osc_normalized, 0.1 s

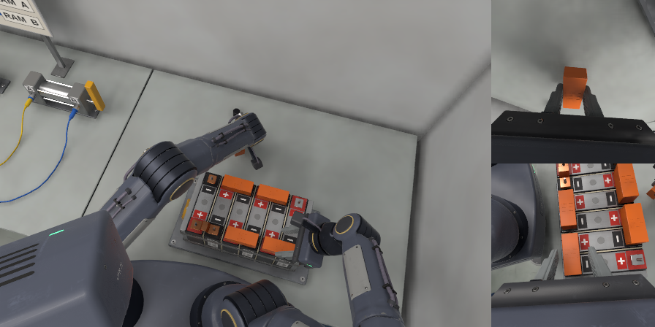R 235 -263 191, 10 52 -85, 98 -19 0, 50. L 567 -112 55, 33 18 -93, -47 88 0, 31. Base. Camera -4 -156 1099, 43 1 -90, 10 -99 4

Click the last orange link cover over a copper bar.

[0.038, -0.092, 0.062, -0.014, 0.007, -0.055, 0.18, -0.040, 0.009, 0.132, 0.000, 0.000, 0.091, 1.00, 0.000, 0.000, 0.000]
